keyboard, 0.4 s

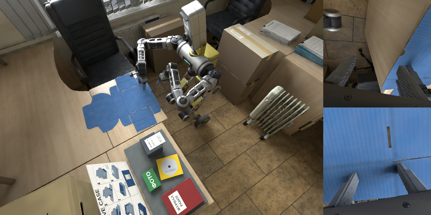R -206 1039 873, -13 99 -8, -51 0 86, 76. L -32 992 849, -40 91 9, -82 -31 -48, 80. Base. Camera 1806, -3 85 53, 100 4 0

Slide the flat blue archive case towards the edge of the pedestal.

R> a14 r21 s10 e1 j1
